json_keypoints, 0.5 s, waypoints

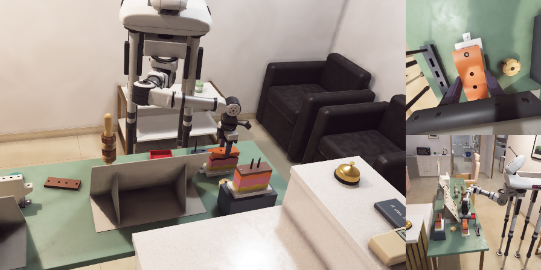R 626 274 104, 0 1 -100, 96 27 0, 50. Base. Camera 1952 -63 1061, -82 14 -55, 9 99 12
{"arm": {"points": [625.5, 272.7, 224.4, 592.2, 264.3, 104.2, 659.3, 282.8, 104.5]}, "base": [0.0, 0.0, 0.000]}

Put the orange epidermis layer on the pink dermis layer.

{"arm": {"points": [625.4, 272.8, 213.4, 585.5, 262.5, 93.2, 666.1, 284.7, 93.6]}, "base": [-0.1, 0.0, 0.000]}
